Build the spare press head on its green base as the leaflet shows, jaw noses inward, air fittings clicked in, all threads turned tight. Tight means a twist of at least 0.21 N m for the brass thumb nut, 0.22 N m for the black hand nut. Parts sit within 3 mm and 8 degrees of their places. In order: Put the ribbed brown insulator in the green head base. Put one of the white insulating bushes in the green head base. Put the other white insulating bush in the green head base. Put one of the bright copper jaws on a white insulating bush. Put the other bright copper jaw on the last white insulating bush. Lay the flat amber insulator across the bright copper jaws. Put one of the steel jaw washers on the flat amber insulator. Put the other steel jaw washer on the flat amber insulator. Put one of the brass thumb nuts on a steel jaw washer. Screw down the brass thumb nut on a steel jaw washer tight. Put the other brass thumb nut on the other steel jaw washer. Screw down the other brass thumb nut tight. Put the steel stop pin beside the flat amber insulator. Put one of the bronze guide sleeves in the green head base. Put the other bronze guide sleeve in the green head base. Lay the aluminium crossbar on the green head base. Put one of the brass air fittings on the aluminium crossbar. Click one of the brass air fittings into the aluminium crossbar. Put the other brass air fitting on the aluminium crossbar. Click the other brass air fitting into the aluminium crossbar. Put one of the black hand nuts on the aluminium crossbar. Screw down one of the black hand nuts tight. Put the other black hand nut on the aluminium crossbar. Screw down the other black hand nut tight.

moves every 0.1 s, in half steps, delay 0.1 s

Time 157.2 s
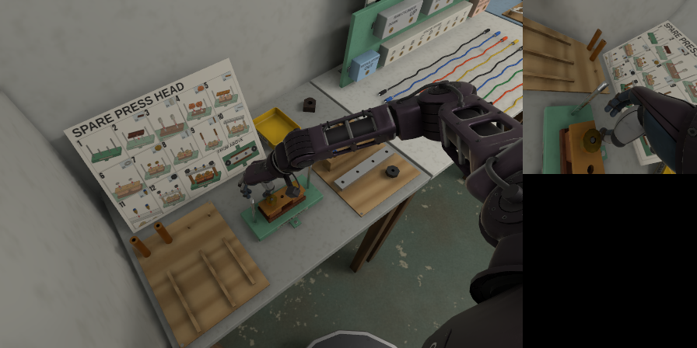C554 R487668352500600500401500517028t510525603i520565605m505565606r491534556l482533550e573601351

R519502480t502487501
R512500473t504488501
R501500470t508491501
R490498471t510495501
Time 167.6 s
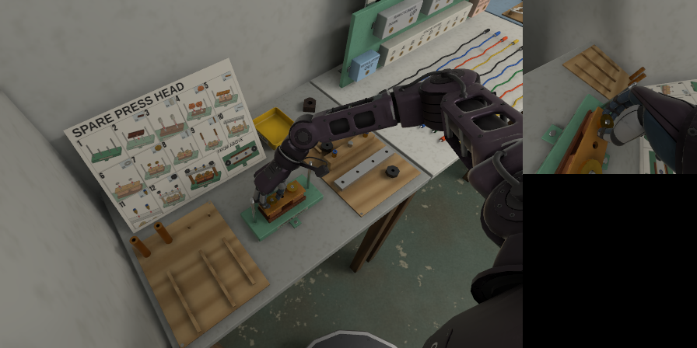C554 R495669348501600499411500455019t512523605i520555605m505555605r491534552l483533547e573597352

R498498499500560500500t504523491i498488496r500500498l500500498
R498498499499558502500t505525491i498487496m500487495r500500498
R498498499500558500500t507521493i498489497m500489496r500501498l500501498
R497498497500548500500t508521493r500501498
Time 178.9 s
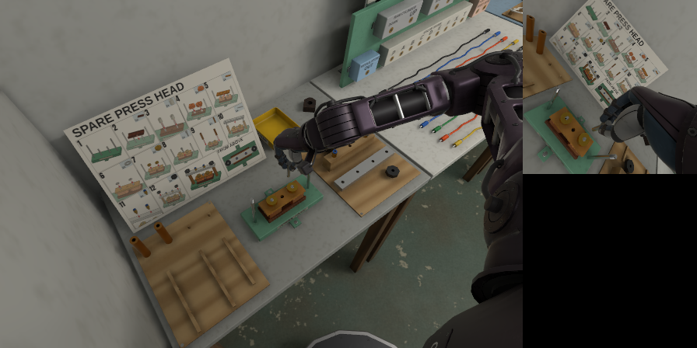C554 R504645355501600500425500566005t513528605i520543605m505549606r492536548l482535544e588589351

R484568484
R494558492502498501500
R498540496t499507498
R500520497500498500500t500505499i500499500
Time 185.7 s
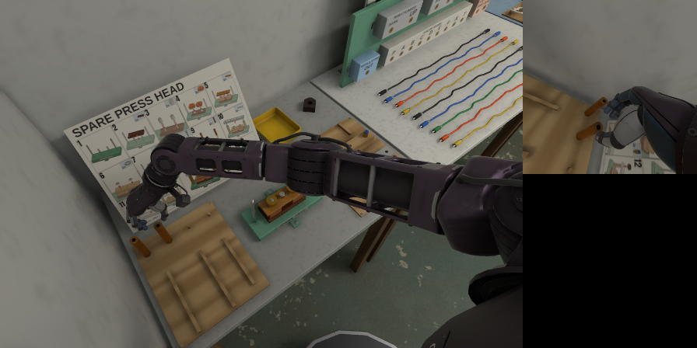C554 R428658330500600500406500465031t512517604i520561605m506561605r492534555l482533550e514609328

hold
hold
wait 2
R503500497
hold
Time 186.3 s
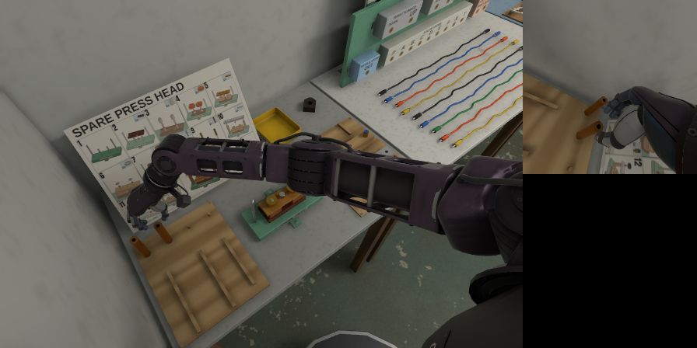C554 R428658330500600500406500466031t512517604i520561605m506561605r492534555l482533550e514609328

hold
R501498496
hold
hold
R501516498
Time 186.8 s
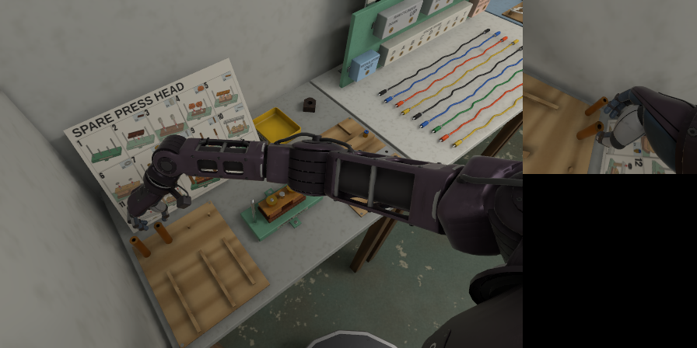C554 R428658330500600500406500466031t512517604i520561605m506561605r492534555l482533550e515609328

R500530497
R501536496
R501530496
R501518498
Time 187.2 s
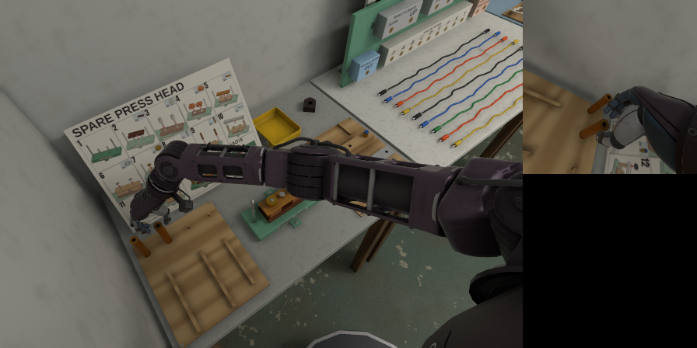C554 R428663330500600500406500466031t512517604i520561605m506561605r492534555l482533550e514610326

R500506497
hold
Rt500505500i500496500m500495500
hold
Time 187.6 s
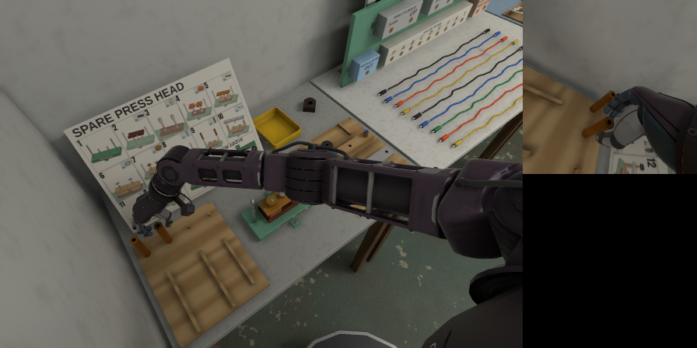C554 R428666330500600500406500466031t512517604i520561605m506561605r492534555l482533550e513611325

Rt500505500i500496500m500495500
Rt500504500i500496500m500495500
Rt500504500i500496500m500495500
Ri500496500m500495500
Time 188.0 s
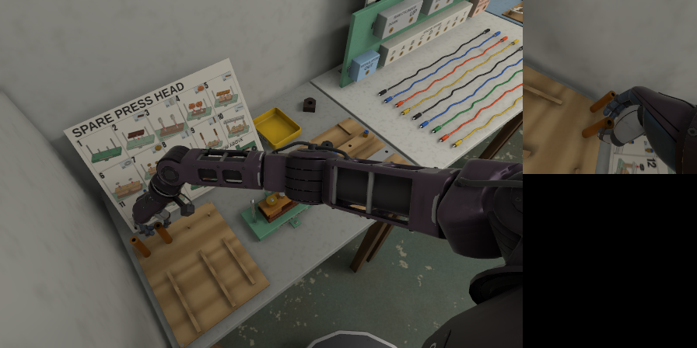C554 R428666330500600500406500466020t513523604i520556605m505555605r492534555l482533550e513611325

Ri500496500m500495500
Rt500499500i500496500m499500500
Ri500496500m500501499
Ri500495500
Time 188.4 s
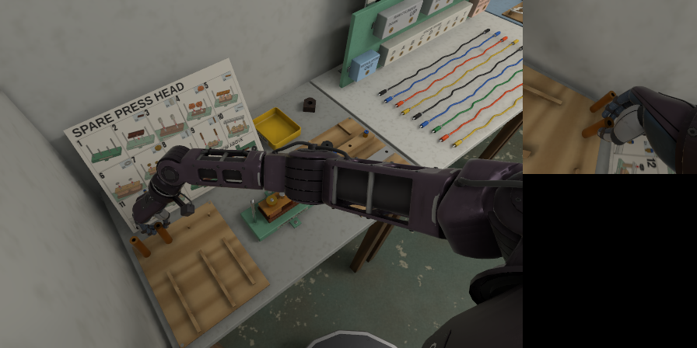C554 R428666330500600500406500466015t513524605i520551605m505552606r492534555l482533550e513611325

Ri500495500
Rt500502500i500499500
Rt501508499i499499499m500498500r500500499l500500499
Rt501507499r500500497l500500498
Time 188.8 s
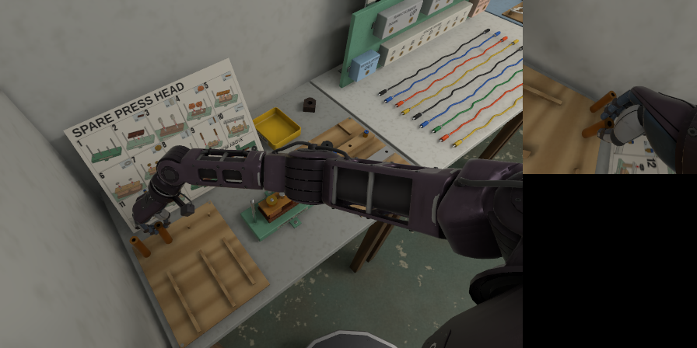C554 R428666330500600500406500466015t512523605i521548606m506553605r492534555l482533550e513611325

Ri499497499m500497500
Rt500505499i499495499m500496499l500500498
Rt500507498r500500498l501500498
Ri499495498m499496498r500500498
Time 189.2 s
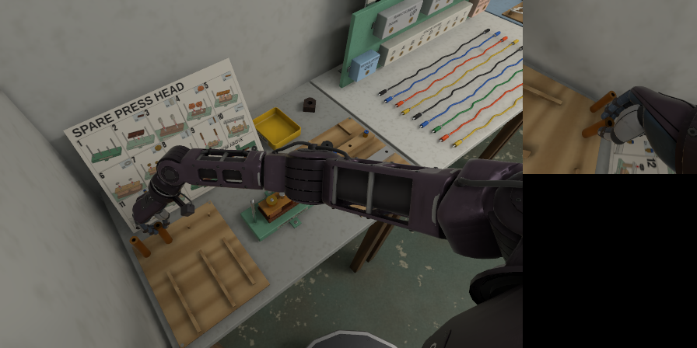C554 R428666330500600500406500466013t513525605i520548606m506552605r492534552l482533548e513611325

Rt501508498r500500498l501501498
Rr500500498
R501486498t501509498l500500498
R504464498r499501498l500500498
R522440502500504500500
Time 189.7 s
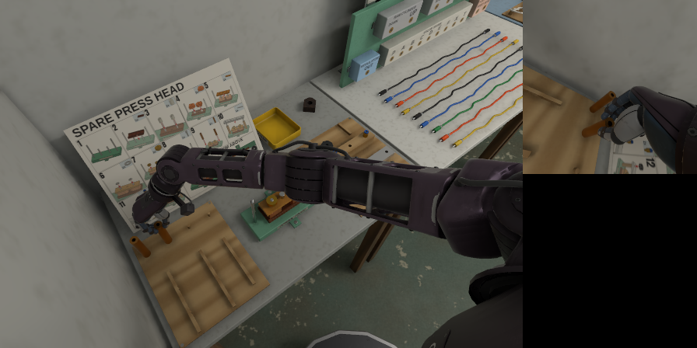C554 R428664330500600500406500466012t512525605i520548605m505552605r492534550l483533545e513611325

R553424508500514500500l500501499
R582420514500522500500t501510497m500495498r500501499
R602424517500528500500t501511497i499495498
R611432517500530500500r500501499l500501499
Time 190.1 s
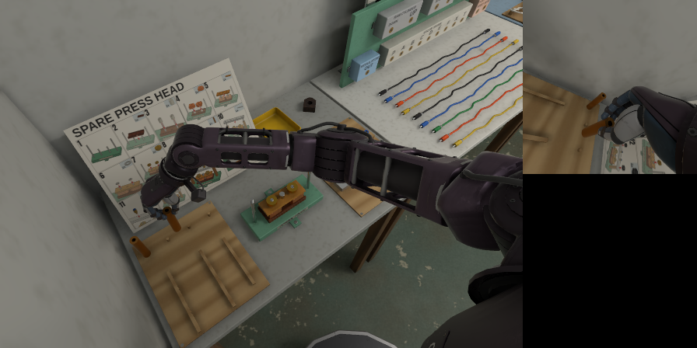C554 R440650332499600500403500476012t512525605i520548605m505552605r491535548l482534544e526611336

R614434516500530500500r500501499
R611434517500530500500
R610434518500530497500e601456545
R610440518500530497500e602432546
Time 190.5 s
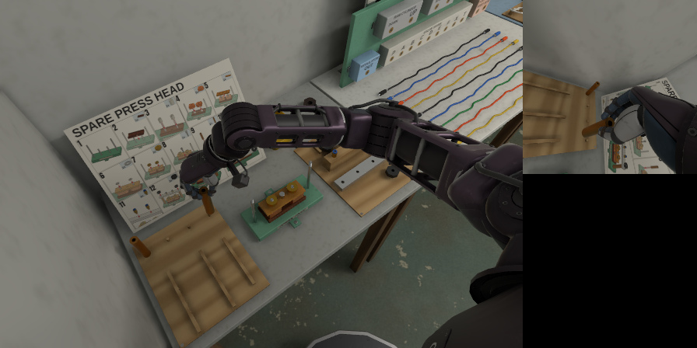C554 R463637336499600501400499497012t512526605i520548605m505552605r492536547l482535543e548609346

R608448517500528497500e606424538
R588474513498522499500
R552508507498514499500
R522524502
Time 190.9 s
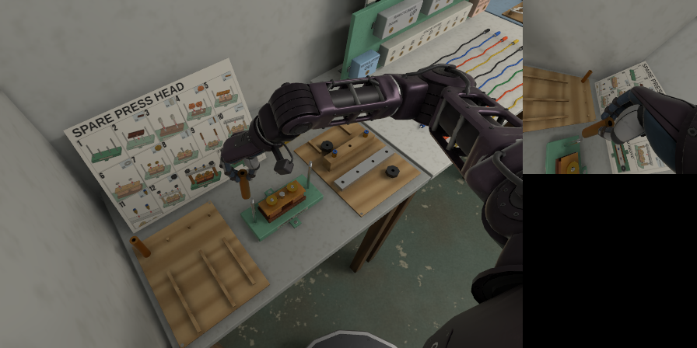C554 R482629339499600501401499515012t512526605i520548605m505552605r492536547l482535543e568596353

hold
R500504500
hold
hold
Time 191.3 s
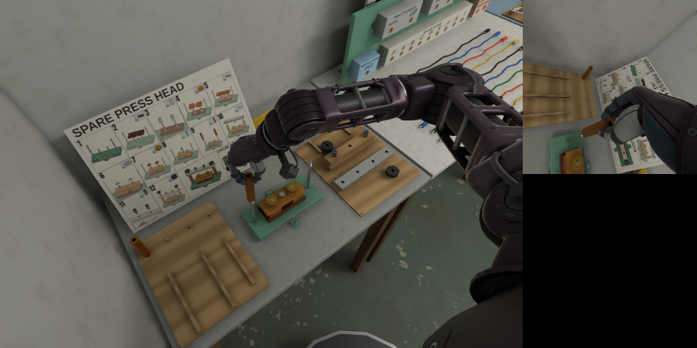C554 R484633340500600501401500516012t512526605i520548605m505552605r492536547l482535543e571595353

R500498497
R498498496504500498500t500510497
R498500496507500498500
R498502496
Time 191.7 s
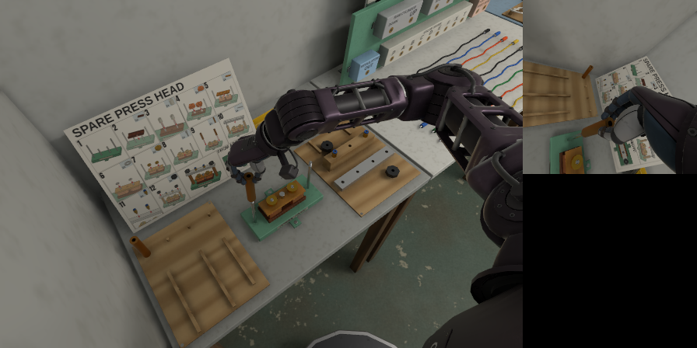C554 R484633340501600502401500516012t512526605i520548605m505552605r492536547l482535543e571596353

R500506497
R500508497501500498500
R500508497
R500506497
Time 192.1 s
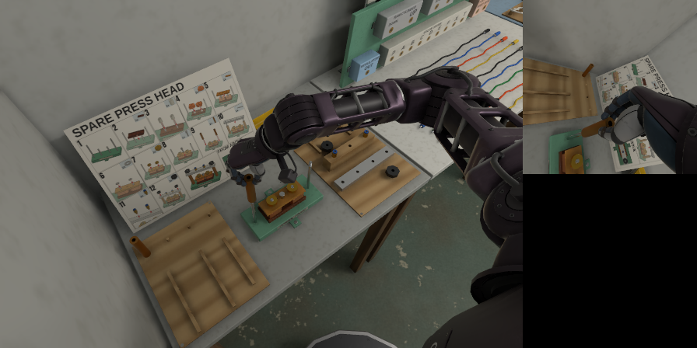C554 R483634340501600504401501516012t512526605i520548605m505552605r492536547l482535543e570597353

R500506497
R500504497
hold
hold
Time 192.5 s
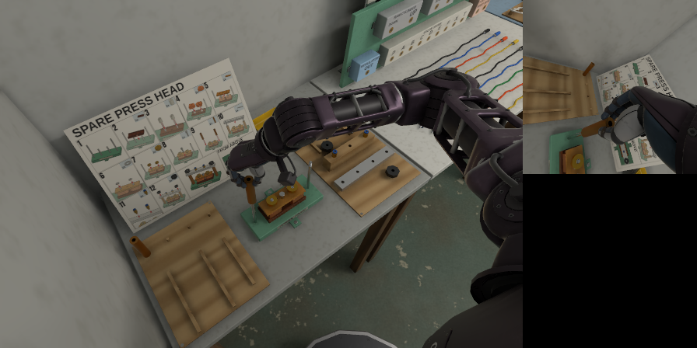C554 R483636340502600504401501516012t512526605i520548605m505552605r492536547l482535543e570597353

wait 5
R500520497
R500546497
R500572497
R500584497i499496499m500494498
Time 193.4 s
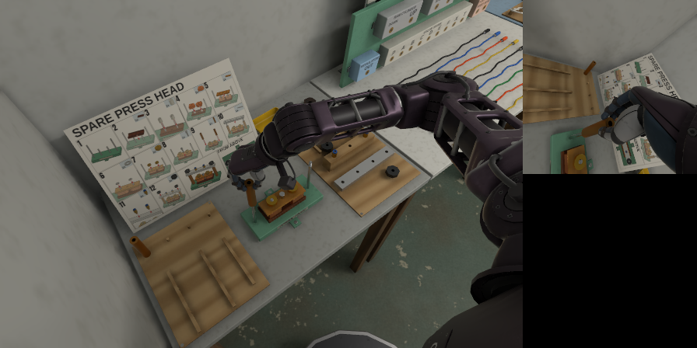C554 R483640340502600504401501516012t512526605i520548605m505552605r492536547l482535543e571599352

R500588497
R501578498
R501556498
R501536496
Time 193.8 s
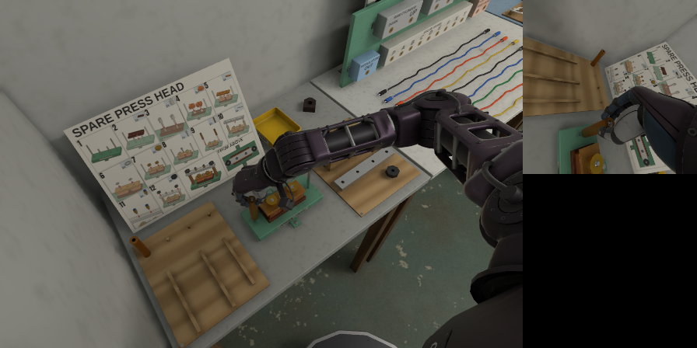C554 R483657340502600504401501516012t512526604i520548605m505552605r492536547l482535543e571606349

R500516497
hold
hold
hold
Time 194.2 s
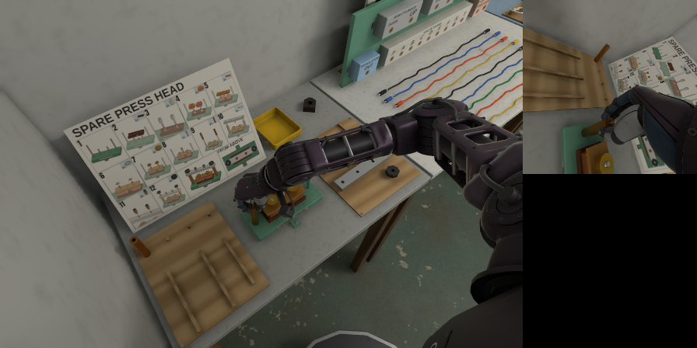C554 R483662340502600504401501516012t512526604i520548605m505552605r492536547l482535543e571608347

Rt500505499i500498500m500497499
Rt499500500i500499500m500499500
Rt500498500i500502500m500502500
Rt500496500i500505500m500504500
Rt501494500i500511500m500508500r500500501l500500501
Rm500506500r500500503l501498502
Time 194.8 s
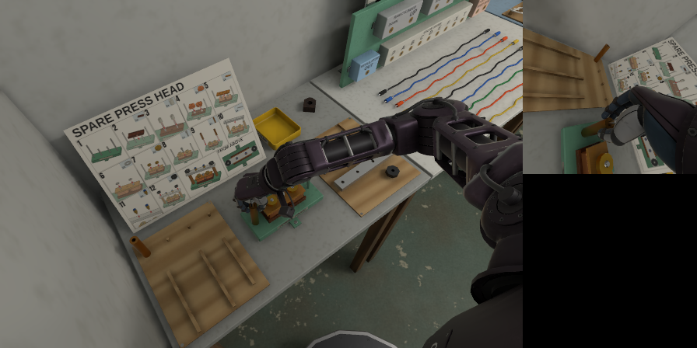C554 R483662340502600504401501516018t512522605i520551606m505555605r492536547l482535543e571608347

R500500497t501498500i500506500m500503500r500499503l500498504
Rr500498505l500499503
Rt500501500r500499503
Rr500500503l500500503
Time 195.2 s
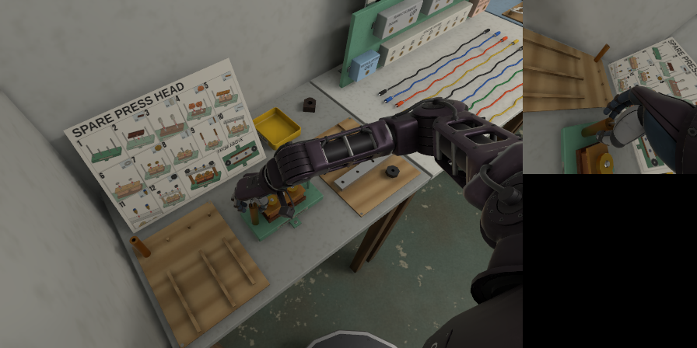C554 R483662340502600504401501516028t513519605i520559606m505559605r492534552l482533546e571608347

Rr500500502l500500502
hold
Rr500500501l500500501
Rr500500501
hold
R500496497t500498500i500502500m500502500r500499501l501500501
R498478499
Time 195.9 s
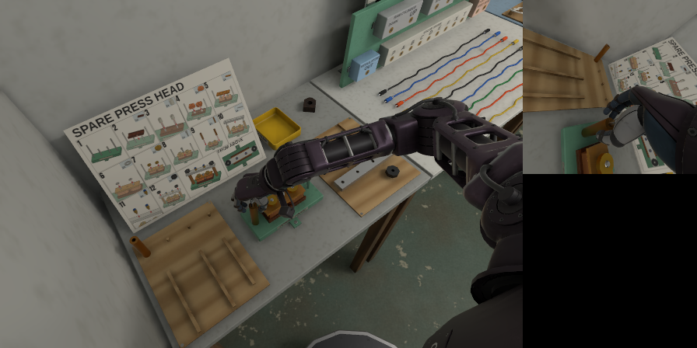C554 R483662339502600504401501516027t513519605i520559606m505559605r492534555l482533549e571609347

R496454499
R488424495
R474408491500498500500
R438432480497492500500
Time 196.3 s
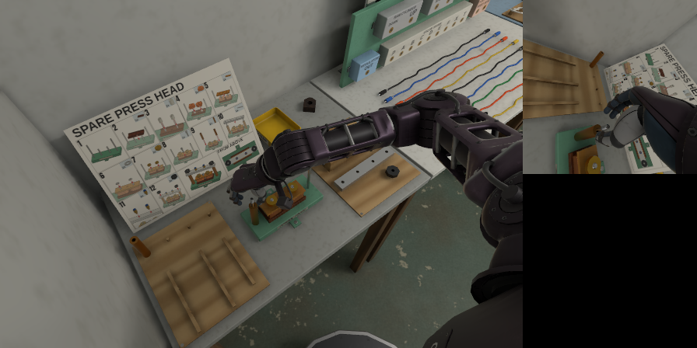C554 R482651339501600504401501516031t512518605i520561606m505561605r492534556l482533550e570605349

R402470471497488500500
R380504466497486500500
R376520465500486500500
R376528462499486502500
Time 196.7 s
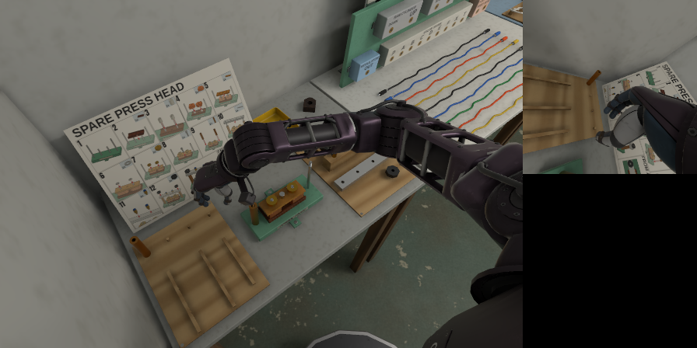C554 R462646334501600502400501508031t512518605i520561606m505561605r492534556l482533550e553609347

R376528462499488502500
R377528463499488502500
R379528464499486502500
R383528465500486503500
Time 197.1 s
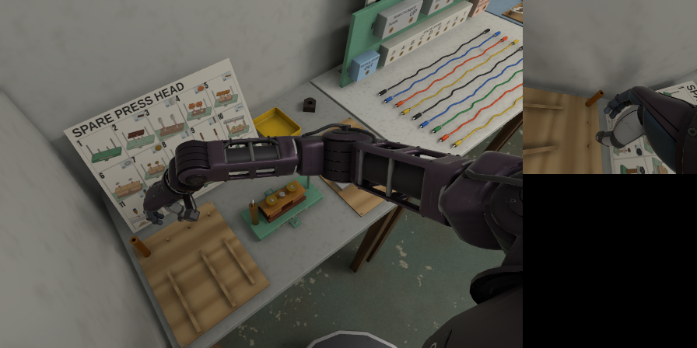C554 R437652327501600501400501499031t512518605i520561606m505561605r492534556l482533550e529612336

R396528469500488503500
R424524476500492503500
R453520485500496503500
R479514493
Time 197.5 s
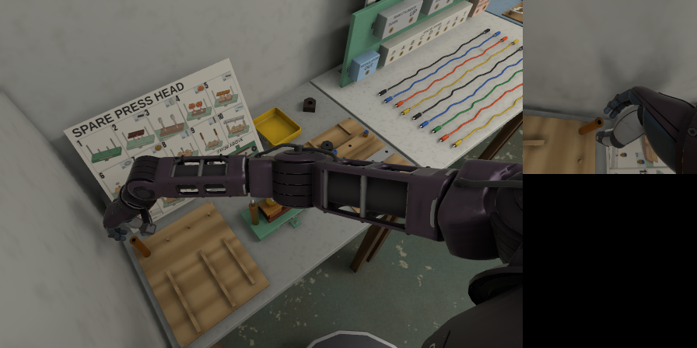C554 R418657322501600500400501491031t512518605i520561606m505561605r492534556l482533550e508607322

R494506498
hold
hold
hold
hold
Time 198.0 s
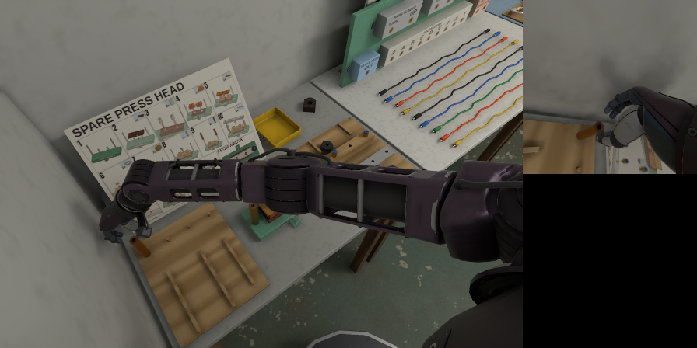C554 R416658321500600500400500491031t512518605i520561606m505561605r492534556l482533550e505606318

R501516498
R501532498
R500538497
R500530497
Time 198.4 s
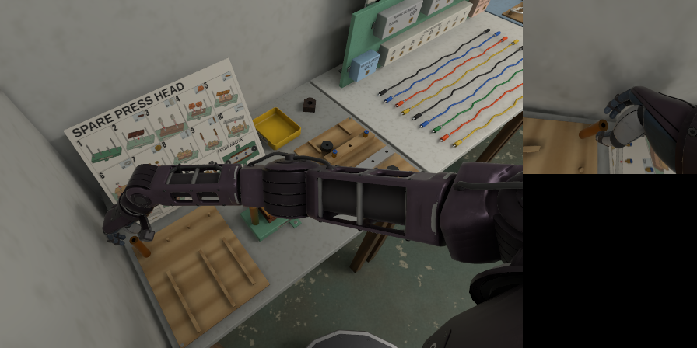C554 R416663321500600500400500491031t512518605i520561606m505561605r492534556l482533550e504607317

R500516497
R501506498
hold
Rt500507500i500494500m500495500
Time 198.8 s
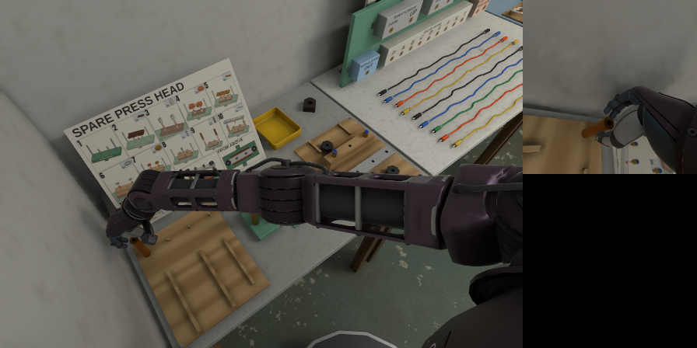C554 R416666321500600500400500491031t512518605i520561606m505561605r492534556l482533550e502607314

hold
Rt500506500i500493500m500495500
Rt500505500i500493500m500494500
Rt500505500i500493500m500495500
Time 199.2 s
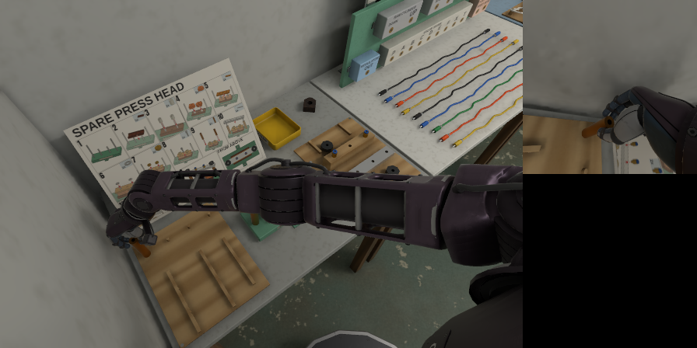C554 R416666321500600500400500491019t513524605i520554606m505556606r492534556l482533550e502607314

Rt500506500i500493500m500494500
Rt500503499i500497499m500499499
Rt501508497i499496498m500497498r500500499l500500499
Rt502513495i498495497m500496497r500500497l500500498
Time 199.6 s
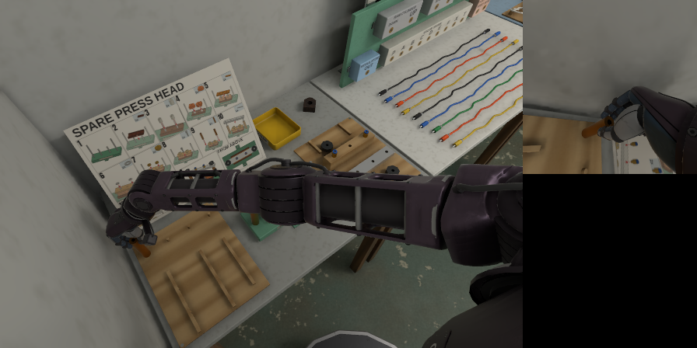C554 R416666321500600500400500491014t512525605i521550606m505552606r492534556l482533550e502607314

Rm500495498
Ri499494498l501500498
Rt501511497r500500498l501500498
Rr500500498
Rr500500498l500500498
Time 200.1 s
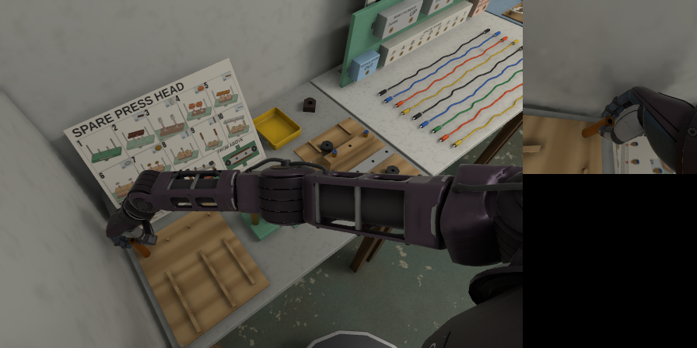C554 R416666321500600500400500491012t513527604i520550605m505553605r492534552l483533547e502607314

hold
Rr500500498l500500498
R501486498
R504466498
R522446508500502500500r500501498l500501499
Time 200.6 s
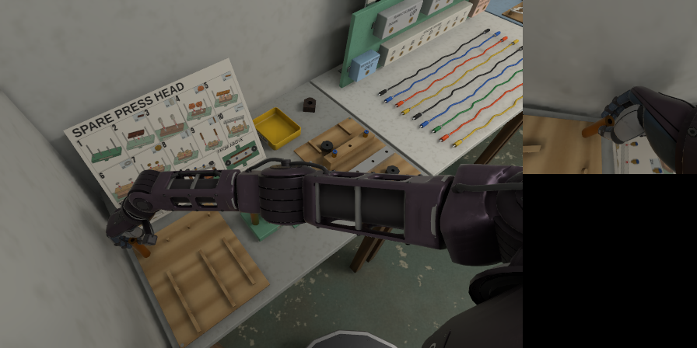C554 R416665321500600500400500491012t513527604i521550606m505553605r492533550l482533544e503607314

R555438522500508500500e567514582
R586444535500512500500e594518593
R606456541500514500500e605516587
R612464543499516502500m500494498r499501499l500501499e609510575
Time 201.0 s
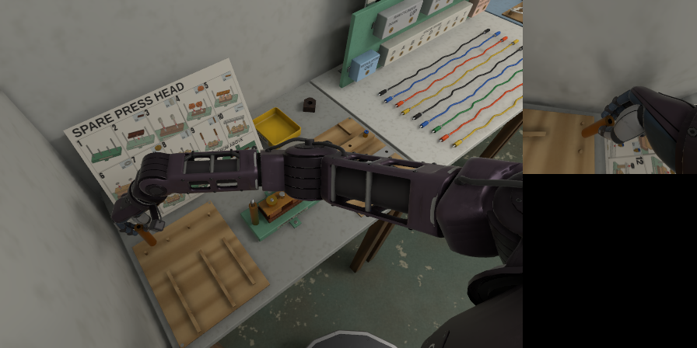C554 R425655326500600500400500496012t513527604i521550606m505553605r492534548l482534544e515610328

R614468545498516499500
R612468546498516499500
R614468548498516499500
R614468548500516500500
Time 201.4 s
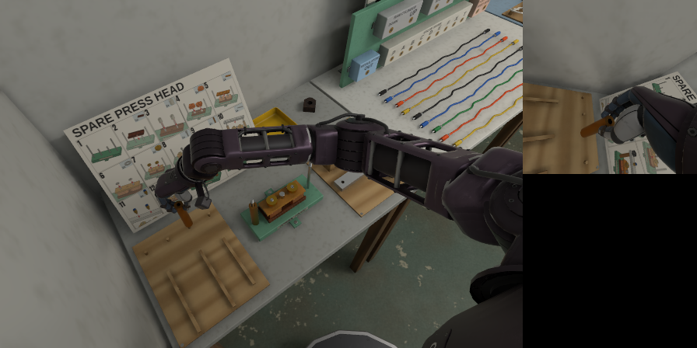C554 R448648335499600500400499507012t513527604i521550606m506552605r491535547l482535543e538610342

R612468546500516500500
R612468546500516500500
R614468548498518499500
R612468546498516499500
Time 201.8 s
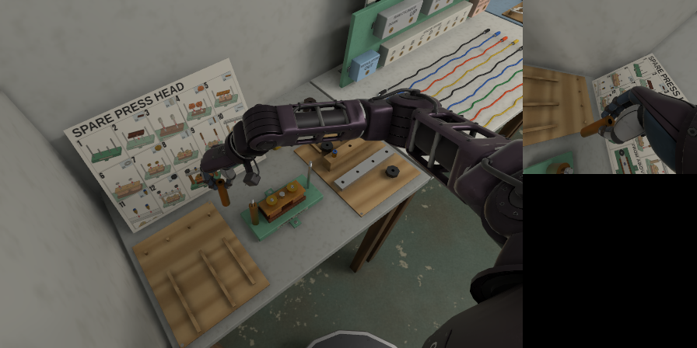C554 R471642345498600501402498518012t513527604i521550605m506552605r491535547l482535543e561604350

R612468546500516500500
R612468546500516500500
R612468546500516500500
R608468545500516500500
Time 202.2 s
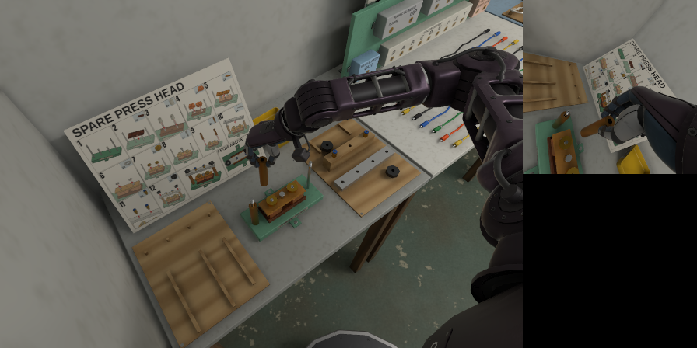C554 R494636354498600501405498530012t513527604i521550605m506552605r491535547l482535543e584585353

R603472541500516500500e551346470
R587484536500514500500
R558502524
R531512513500504497500
